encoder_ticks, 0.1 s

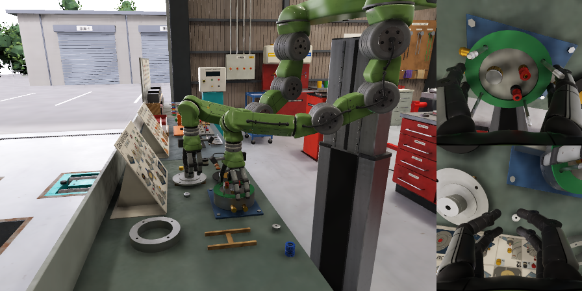R joints 5 6 35 65 130 134 45, 539 -237 100, 0 0 -100, 17 99 0, 26, tips 18 -21 147, 18 21 147, -18 21 146, -18 -21 147. L joints -37 -1 54 41 142 115 -101, 449 -77 65, 0 0 -100, -16 -99 0, 126, tips 19 79 144, 18 -80 143, -18 -81 142, -18 80 144. Torso joints 837. Base. Camera 996 768 519, -48 -83 -28, -87 50 -1
2103,2117,2444,2791,3527,3578,2558,26,18,-21,147,18,21,147,-18,21,146,-18,-21,147,1631,2032,2664,2517,3661,3358,903,126,19,79,144,18,-80,143,-18,-81,142,-18,80,144,837,0,0,2048

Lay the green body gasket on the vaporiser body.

2103,2116,2445,2792,3526,3578,2557,26,18,-22,147,18,21,147,-18,21,147,-18,-21,147,1631,2032,2662,2518,3662,3357,907,126,19,81,143,18,-83,142,-18,-82,142,-18,81,143,837,0,0,2048
